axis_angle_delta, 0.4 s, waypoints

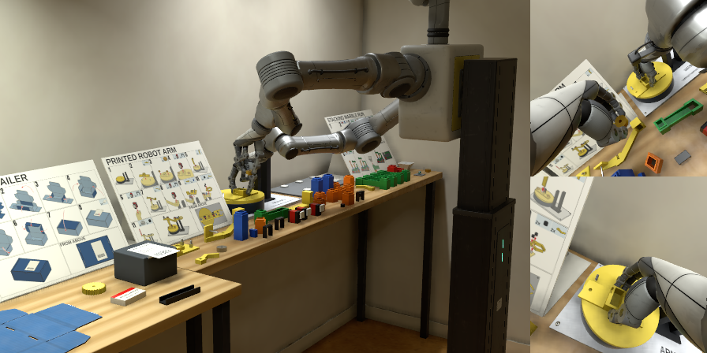R 670 182 85, 0 21 -98, 100 -2 0, 40, tips 14 23 134, 26 79 135, 7 79 135, -11 43 69. L 532 316 192, 0 0 -100, -99 13 0, 19, tips 16 -34 133, 26 -70 135, 7 -69 135, -11 -47 60. Base. Camera -759 2057 604, 57 -80 -20, -82 -58 0

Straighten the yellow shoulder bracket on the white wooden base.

right position: 0.0 0.0 0.3; gripper: 2.4; thumb: 0.3 3.2 -1.0; index: -0.2 -1.8 -0.4; middle: -0.1 -1.8 -0.6; ring: 0.0 0.0 -0.4
left position: 0.0 0.0 0.0; gripper: 0.4; thumb: -0.3 -1.3 -0.4; index: -0.1 0.7 -0.2; middle: 0.0 0.6 -0.3; ring: 0.0 0.0 0.0
base: 0.0 0.0 0.0
